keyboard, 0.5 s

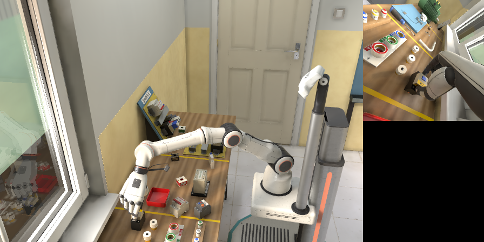R -241 1140 1172, -16 99 4, -22 0 -97, 23, tips 21 35 177, 22 96 178, 9 63 95, -14 59 84, -30 57 76. Camera 1215, -2 49 87, 100 3 0

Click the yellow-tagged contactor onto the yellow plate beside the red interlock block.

> d21 r51 w34 i1 j3 x15 thumb 0 5 -2 index 0 -5 -1 middle 0 1 -3 ring 0 1 -2 little -1 1 -1
